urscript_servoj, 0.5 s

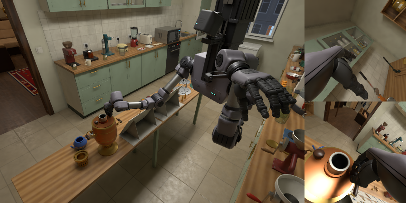R joints 37 7 69 -30 -96 72, 594 -433 332, 1 1 -100, 15 -99 -1, 19, tips 14 31 124, 22 65 125, 5 65 124, -11 40 62, -27 37 56. L joints 72 17 118 137 110 164, 511 433 867, 27 67 -69, -50 -51 -70, 96, tips 15 12 123, 26 -105 124, 5 -106 125, -16 -106 122, -40 -102 103. Torso joints 609. Base. Camera 923 541 1117, -50 -67 -55, -81 58 4
servoj([0.6477, 0.1239, 1.1978, -0.5252, -1.6746, 1.2577]) # right
rq_move(206) # right
set_thumb([0.014, 0.031, 0.124]) # right
set_index([0.022, 0.065, 0.125]) # right
set_middle([0.005, 0.065, 0.124]) # right
set_ring([-0.011, 0.040, 0.062]) # right
set_little([-0.027, 0.037, 0.056]) # right
servoj([1.2633, 0.2997, 2.0648, 2.3840, 1.9119, 2.8703]) # left
rq_move(0) # left
set_thumb([0.015, 0.012, 0.123]) # left
set_index([0.026, -0.105, 0.124]) # left
set_middle([0.005, -0.106, 0.125]) # left
set_ring([-0.016, -0.106, 0.122]) # left
set_little([-0.040, -0.102, 0.103]) # left
set_torso([0.609])
set_base([0.000, 0.000, 0.0000])

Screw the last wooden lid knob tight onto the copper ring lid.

servoj([0.9551, 0.1047, 0.6302, -0.5196, -1.8812, 1.9830]) # right
rq_move(245) # right
set_thumb([0.015, 0.033, 0.123]) # right
set_index([0.022, 0.063, 0.125]) # right
set_middle([0.005, 0.063, 0.124]) # right
set_ring([-0.011, 0.040, 0.059]) # right
set_little([-0.027, 0.037, 0.053]) # right
servoj([1.2641, 0.3010, 2.0649, 2.3853, 1.9139, 2.8696]) # left
set_base([0.000, 0.000, 0.0001])
